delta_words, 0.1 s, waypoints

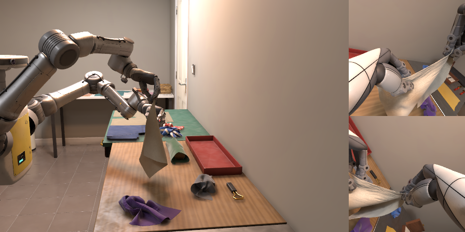R -87 208 1277, 21 78 -59, 98 -18 12, 0, tips 19 53 132, 27 60 137, 5 47 133, -11 51 131. L -88 322 1346, -8 40 -91, -100 0 8, 0, tips 17 -41 134, 25 -56 135, 7 -57 135, -11 -51 132. Base. Camera 571, 0 21 98, 100 -1 0

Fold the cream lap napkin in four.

R right 0 tipaway 0 open 1t503524487i493474489m500496498r500500500 L right 1 down 11 away 4 tipaway 0t500499500i500501499m500501500r500499500 B500499500
